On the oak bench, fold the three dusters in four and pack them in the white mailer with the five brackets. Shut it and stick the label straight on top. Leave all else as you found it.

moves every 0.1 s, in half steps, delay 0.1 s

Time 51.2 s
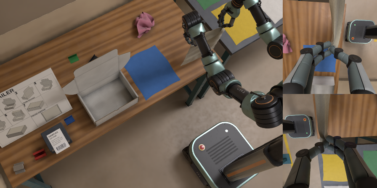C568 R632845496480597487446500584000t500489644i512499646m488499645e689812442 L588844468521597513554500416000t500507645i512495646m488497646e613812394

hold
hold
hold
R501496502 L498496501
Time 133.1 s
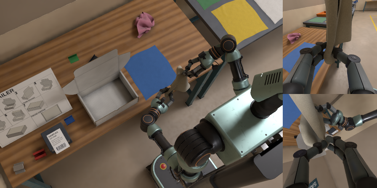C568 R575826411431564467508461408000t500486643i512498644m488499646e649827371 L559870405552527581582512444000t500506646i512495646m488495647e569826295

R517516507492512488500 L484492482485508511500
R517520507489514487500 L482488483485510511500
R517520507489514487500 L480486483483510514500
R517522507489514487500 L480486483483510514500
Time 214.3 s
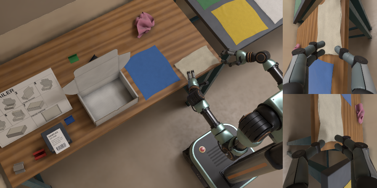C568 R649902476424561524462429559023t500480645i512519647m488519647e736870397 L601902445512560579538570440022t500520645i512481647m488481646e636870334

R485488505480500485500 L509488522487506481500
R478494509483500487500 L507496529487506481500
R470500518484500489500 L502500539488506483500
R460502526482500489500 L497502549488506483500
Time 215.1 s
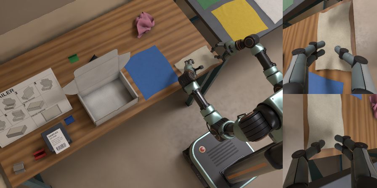C568 R635903486437577506451455575023t500480645i512519647m488519647e714867418 L601903464535567565548547426022t500520645i512481647m488481646e622866360

R463506529490500495500 L492506547493502492500
R478504516495500497500 L495504529496502495500
R492500507 L499502511
R498498501 L501498502500500500500
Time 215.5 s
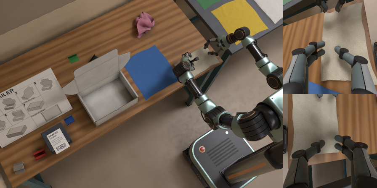C568 R628905491440580500450462578023t500480645i512519647m488519647e708863425 L600905472540568562549541423022t500520645i512481647m488481646e618862368

hold
hold
R502498499499500498500
hold
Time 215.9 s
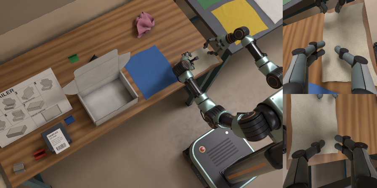C568 R628905491440580500450462578023t500480645i512519647m488519647e708863425 L600905473540568562549541423022t500520645i512481647m488481646e617862369

R499500498500500500500 L501498497
R501504496 L501502496
R503508495 L501510496
R503514495 L500518494
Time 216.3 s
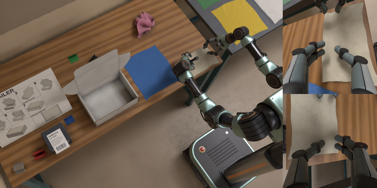C568 R628906491441580500449463578023t500480645i512519647m488519647e708863425 L599905473540568562549541423022t500520645i512481647m488481646e617862368

R502520493 L499520492501498502500
R501522491 L501522491
R501520491 L502520493
R503512495 L501512496
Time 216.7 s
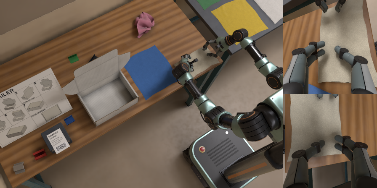C568 R628909490441580500449463578023t500480645i512519647m488519647e708863424 L599909472539568562550541424022t500520645i512481647m488481646e618863367

R503506497 L501504496
L501500497
hold
hold
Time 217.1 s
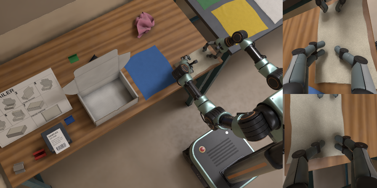C568 R628911490440580500449462578022t500480645i512519647m488519647e708863424 L599911471539568562550541424022t500520645i512481647m488481646e618863367

hold
Lt500501500
R499500498500502500500 L502502499
R499502498 L502504499498502501500
L501504497
R502502499 L500504500500500500500t500502501
R501502497 L499504503
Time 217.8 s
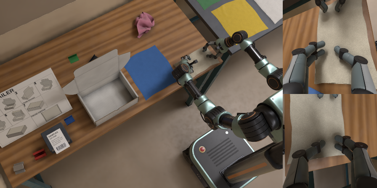C568 R628912489440580500450463578021t500481645i512519647m488519647e708863424 L600912471540568561549541423021t500519645i512481647m488481646e617862368

R503500495 L496502506t500503501
R504500492t500498501 L495502510
R506502492t500497501 L494502513
R505502490498500501500 L492502515503500501500t500503502
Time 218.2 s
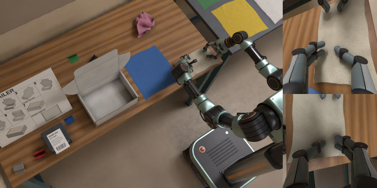C568 R629912489440580500450463578021t500482645i512519647m488519647e708864423 L599912473540568562550541423021t500519645i512481647m488481646e616862369

R504500488 L490502516t500503502
R504500486499498503500t500496502 L490502516t500504502
R503502484499498503500t500495502 L491502518503500501500
R503502482497498503500 L494504521
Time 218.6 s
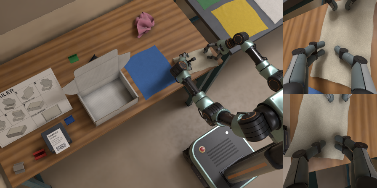C568 R629912486440580499450463578021t500482645i512519647m488519647e710865421 L597911477540567562549542424022t500520646i512481647m488481646e613859373

R502502480497498503500 L494502521503502501500
R499502479497498505500t500494501 L496502520504502499500
R497502478496496506500 L496502520
R496502476496496506500 L498502520504500501500t500503500
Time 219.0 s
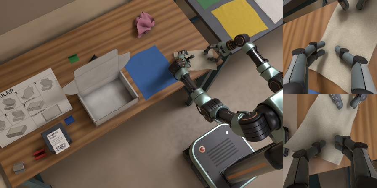C568 R629912483438578498450463578021t500481645i512519647m488519647e711866419 L596911481541566563549543424023t500520646i512481647m488481646e611856376

R496502476496496506500t500494502 L500502519504502501500
R496502482497498505500 Lt500502500
L501502504
hold
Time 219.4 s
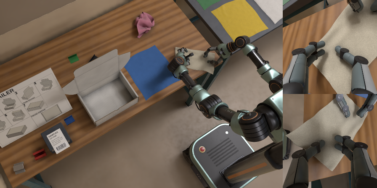C568 R629912479435576494450463578023t500480645i512519647m488519647e711866417 L595911484542564564548544424023t500521645i512481647m488481646e609853380

hold
hold
R500502494499500503500 L503502501
R497504484497498505500 L502502508502500499500t500501501
R493504477496496508500 L504504511504500499500
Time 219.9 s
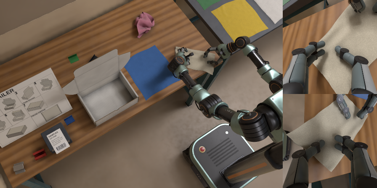C568 R628912478433574493450463578023t500480646i512519647m488519647e712866416 L595911485542564565548545425023t500521645i512481647m488481646e609853381

R491502471494494508500 L505502515506502498500
R489502472492494509500 L507502515506502498500
R487502475493496511500t500496501 L508502512504502499500
R488502477495496510500 L509502510504502499500
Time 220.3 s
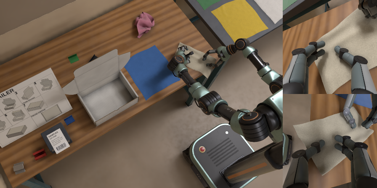C568 R626912474430570488450463578023t500479646i512519647m488519647e712867415 L596911488543561566548546426022t500519645i512481647m488481646e608851383

R488502477494496508500 L511502509504502499500
R489502478494496508500 L513502506503502497500
R487502481494496508500 L512502504504502499500t500503501
R488502483494496508500 L512500504504502499500
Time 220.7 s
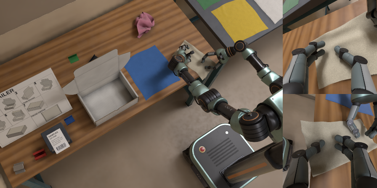C568 R624912469426565484450463578023t500479646i512519647m488519647e712867414 L598911490546559567548547426022t500519645i512481647m488481646e607848386

R488500483496496508500 L512502504504502499500
R491500486496496508500 L509502503
R492500488t500497501 L509502501504500499500
R493500492497498505500 L508502499
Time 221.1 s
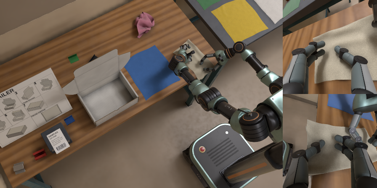C568 R621912466423561480450463578023t500479646i512519647m488519647e711867413 L600911491547557568548548427022t500520646i512481647m488481646e607847387

hold
R499500498 L506500498t500503501
hold
hold
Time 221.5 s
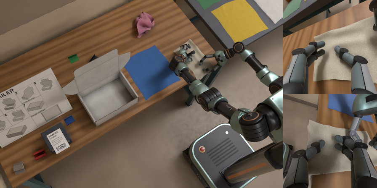C568 R620912466422559479450463578023t500479646i512519647m488519647e711867414 L600911492547556568548549427022t500520646i512481647m488481646e607848387

R503500497 L504502494t500503500
R504502494t500497500 L506504492
R506502492 L508502491
R505502490 L509502489t500504501
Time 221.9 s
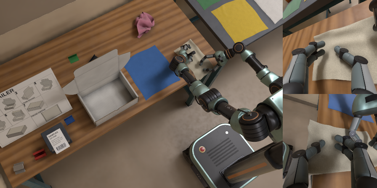C568 R621912465422559479450463578022t500480645i512519647m488519647e712867413 L601912491547556568548549427022t500519645i512481647m488481646e608848386

R505500490t500497501 L507502489
R506498492 L506500492t500504502
R505490496 L504492492t500505502
R506480498 L501482491
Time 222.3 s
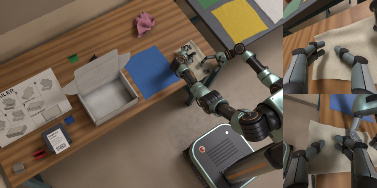C568 R622912464422559479450463578023t500479645i512519647m488519647e712867412 L602911490547556568548549427023t500520645i512481647m488481646e609850384

R511466501504500501500t500499501 L501468485
R518458498508500504500t500502500 L501458477503500503500t500499499
R526464496517502507500 L505462456509498510500t500497499
R533476491524504509500 L510472440516498516500t500497499
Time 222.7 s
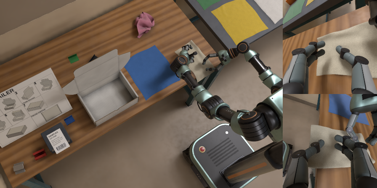C568 R625905464421559483451457576023t500479646i512519647m488519647e716869407 L601904485545556570547552429025t500522646i512481647m488481646e615858375

R539484489531504511500 L516480421518498517500
R542488486532504513500 L522482413520498517500
R542492486532504513500 L525490410521498518500t500499500
R540496487532506513500 L527496415521496518500
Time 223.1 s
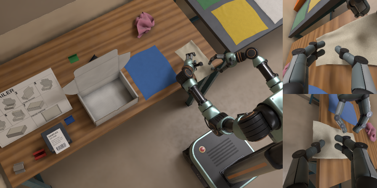C568 R632902462417555496457440567023t500479646i512519647m488519647e722870399 L604901470537552577541565436023t500521646i512481647m488481646e623866360

R538502488532506515500 L527502422523496520500
R537506486530506515500 L526506426525498519500
R537508484530506515500 L527508428527498518500
R535510484530506515500 L526512432527496518500
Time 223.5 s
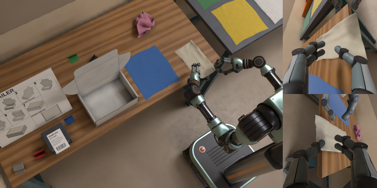C568 R641903460411544513467420551023t500479646i512519647m488519647e735869385 L610901452528541587531582451023t500520646i512481647m488481646e637870335

R533514485530506515500 L527516436527496518500
R529516484530504515500 L526516445525498519500
R527520485530504515500 L524522452525498519500
R525524486531506517500 L524528456527498518500
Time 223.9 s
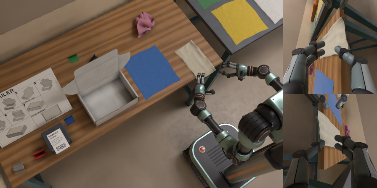C568 R646905457408532523477409535023t500479646i512519647m488519647e741867380 L615904442522529593521592466023t500520646i512481647m488481646e643869324

R521530487529504518500 L522538463527498518500
R515536489529504518500 L518544471527498518500
R507542496526504517500 L510548486524498515500
R497542505523502513500 L502544506520498515500
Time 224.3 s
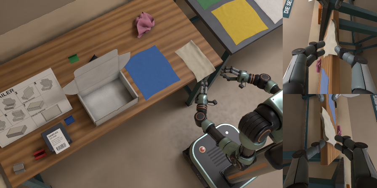C568 R650912455406515531489402516023t500479646i512519647m488519647e744866378 L618912435517514598510598484023t500520646i512481647m488481646e646867319

R491536511516502510500 L499536515514500510500
R489526512510502505500 L499524515509500508500
R493512504505500503500 L499510509
R497502499
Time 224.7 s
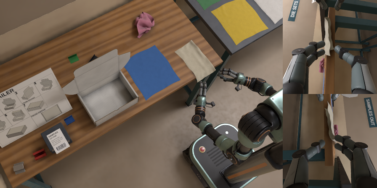C568 R648919457406506533496400506023t500479646i512519647m488519647e739868384 L618919438516506599504600493023t500520646i512481647m488481646e643869325

hold
hold
R498498501t500497500i500503500m500503500 L501500502t500504500i500497500m500497500
R494496502t500492500i500508500m500508500 L502500506502500499500t500508500i500492500m500492500
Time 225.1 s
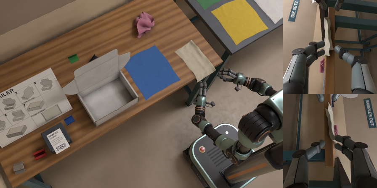C568 R648919457406506533496400506023t500479646i512519647m488519647e739868384 L618919438516506598503600494023t500520646i512481647m488481646e642869325

R487492504 L502502514i500493500
R480490504 L502502520
R475490506 L501500527
R471492509 L501500529
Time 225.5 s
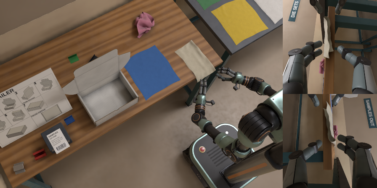C568 R645918458406506533496400506038t500472646i512527647m488526647e737869385 L618920441516505599504600494037t500528646i512474647m488473646e642869328

R470496510 L503500528
R470498510 L503500528
R473498509 L502498527
R477498507 L501498523
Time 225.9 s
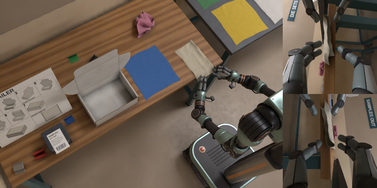C568 R638917461406506533496400506039t500472646i512527647m488527647e731869387 L619920448516505599504600494038t500528646i512473647m488473646e641870335

R484498503 L503498516
R490496501 L501498510
R496498499
hold
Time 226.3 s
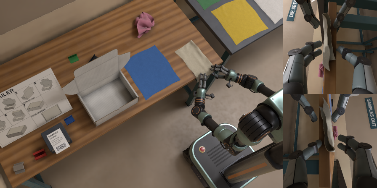C568 R635917461406506533496400506039t500472646i512527647m488527647e729869388 L619920451516505599504600494038t500528646i512473647m488473646e641870337

L501498497
hold
Rt500505500i500495500m500496500 Lt500496500i500504500m500503500
Rt500506500m500495500 Lt500495500i500505500m500504500
Rt500506500i500495500m500495500 L501494497t500495500i500505500
R502494499501500502500t500506500i500495500m500495500 L501490497t500495500i500505500m500504500
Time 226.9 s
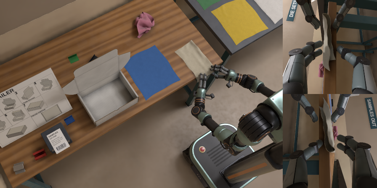C568 R635917461406506533496400506033t500475646i512524647m488524647e729869388 L619920451516505599504600494033t500525646i512476647m488475646e641870337

Rt500506499i500495500m500495500 L502488499t500495500i500505500m500504500
R502492499t500507499i500495500m500495500 L502486499t500495500i500505500m500504500
Rt500506500i500495500m500495500 L499484498t500495500i500505500m500504500
R501492497t500505500i500495500m500495500 L499486498t500495500i500505500m500504500
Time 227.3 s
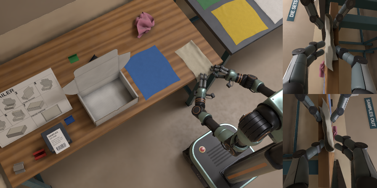C568 R635916461406505533496400506019t500482645i512518647m488518647e729869388 L619917451516505599504600494021t500519645i512482647m488480646e642870336

Rt500505500i500495500m500495500 L499488498t500495500i500505500m500504500
R499494498t500506500i500495500m500495500 L502490499t500495500i500505500m500504500
Rt500505500i500495500m500495500 L502492499t500495500i500505500m500504500
Rt500505500i500494500m500495500 Lt500495500i500505500m500504500
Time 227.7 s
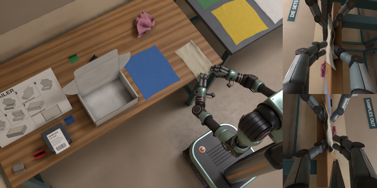C568 R635915461406505533496400506009t500487646i512513647m488513647e729869388 L619916451516505599504600494011t500513646i512487647m488484646e643870335

Rt500506500i500494500m500495500 Lt500495500i500505500m500504501
Rt500506500i500494500m500495500 Lt500495500i500506500m500504501
Rt500506500i500494500m500494500 Lt500495500i500506500m500505500
Rt500503499i500492499m500493499 Lt500495500i500506500m500506500
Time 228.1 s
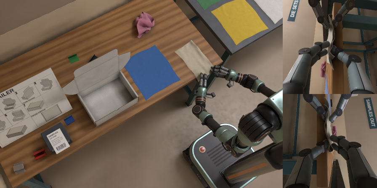C568 R636915461406505533496400506000t500492647i512508648m488509647e730869387 L619915451516505599504600494000t500508646i512493647m488488647e643870335

Rm500492499 Lt500494499i500507499m500506499
Rt500509496i500492496m500494497 Lt500498499m500506500
Rt500518492i500487493m500488494 Li500504498m500507499
Rt500525487i500482490m500483491 Lm500507499
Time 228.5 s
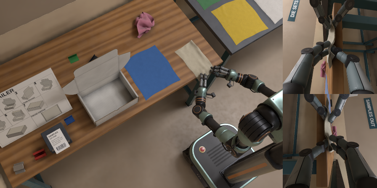C568 R636915461406505533496400506000t500491647i512506648m488506648e730869387 L619915450516505599504600494000t500507647i512494649m488493648e643869335

Rt500526485i500480489m500482490 Lt500493497i500507497m500505498
Lt500485493i500514494m500510495
Rt500525486i500480490 Lt500477488i500519490m500516491
Lt500475486i500521489m500517490
Lm500517491
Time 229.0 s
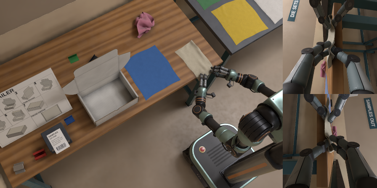C568 R636915461406505533496400506000t500493647i512506648m488506647e730869387 L619915451516505599504600494000t500507646i512495648m488495647e643870335

hold
R500492500 L499492498499500498500
R500486500500500500500 L501486497
R502472499497498499500 L503474495497500499500t500478488i500519491m500516492
R505460496495498497500t500521489i500483492m500485493 L502460493495502497500t500484492i500514494m500511495
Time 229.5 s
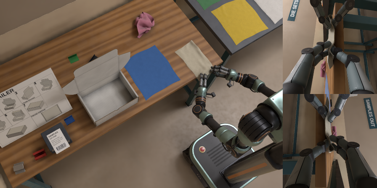C568 R635914461406505533496400506000t500493647i512506648m488506647e730869387 L619914450516505598505600494000t500506646i512496648m488495647e643869334

R504448494495496497500t500515494i500488495m500490496 L502448493494504496500t500488494i500511495m500508496
R503438495495494497500t500514494i500489495 L503438495496506495500
R502434499495494497500 L501436497497506497500
R500434500495494497500 L500434500497506497500
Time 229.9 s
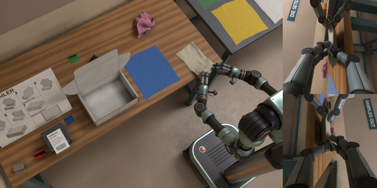C568 R636903461405509529494401510000t500492647i512507648m488507648e733868382 L619903450520509598507599490000t500507646i512496648m488494647e647868329

R500434500496494499500 L500434500497506497500
R502434499497494499500 L500434500497506497500
R502436499497494499500 L500436500497506497500
R500434500496494499500 L500434500499506496500
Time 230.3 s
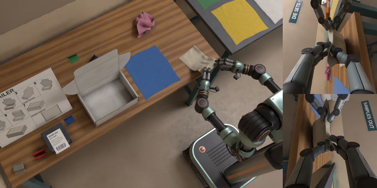C568 R636891461404511525492401512000t500492647i512507648m488507648e734868380 L619891450523511597509599487000t500507646i512496648m488494647e649868328

R501436497496494499500 L501434497499506496500
R501436497498494501500 L501436497499508498500
R503434497498494501500 L503436495499508498500
R503434497498494501500 L503436495499506498500
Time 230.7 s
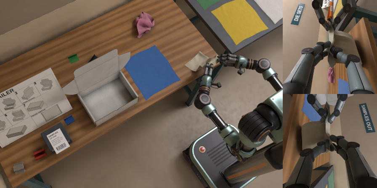C568 R636878460403512521491402515000t500492647i512507648m488507648e734868380 L619878450528512595510598485000t500507646i512496648m488494647e648868329

R504436494498494501500 L504436494499506498500
R504438492498494501500 L504436494499506498500
R506440492498494501500 L504440492499506498500
R506448494498494501500 L504448492499504498500
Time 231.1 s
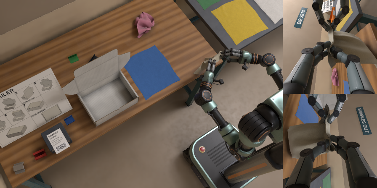C568 R637865460402513517490402516000t500492647i512507648m488507648e734868382 L620865449532512594511598483000t500507646i512496648m488494647e647869330

R504460494498496501500 L504460494499504498500
R503472497498498501500 L503474495
R501486497 L501486496
hold
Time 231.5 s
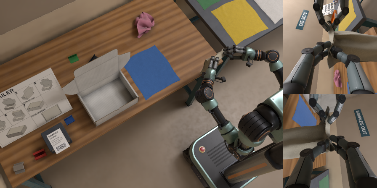C568 R637856459402513514489402517000t500492647i512507648m488507648e734869385 L621856448535513593512598482000t500507646i512496648m488494647e646869331

hold
R501498497
hold
hold
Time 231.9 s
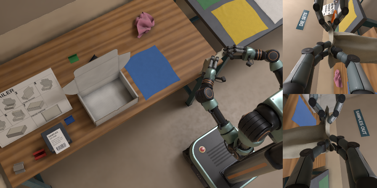C568 R637856459402513514490402517000t500492647i512507648m488507648e733869384 L620856448535513593512598482000t500507646i512496648m488494647e646869331

hold
hold
hold
hold
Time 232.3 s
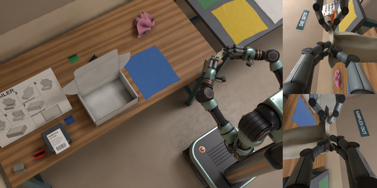C568 R637856459402513514490402517000t500492647i512507648m488507648e733869384 L620856448535513593512598482000t500507646i512496648m488494647e646869331

hold
hold
hold
hold
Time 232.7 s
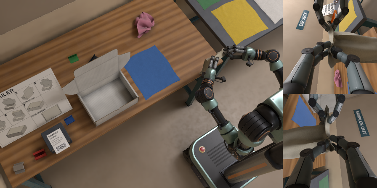C568 R637856459402513514489402517000t500492647i512507648m488507648e733869384 L620856448535513593512598482000t500507646i512496648m488494647e646869331

R504500494 L504500494
R508504487 L509506489
R516512478499498498500 L516512478
R520520470 L520520470
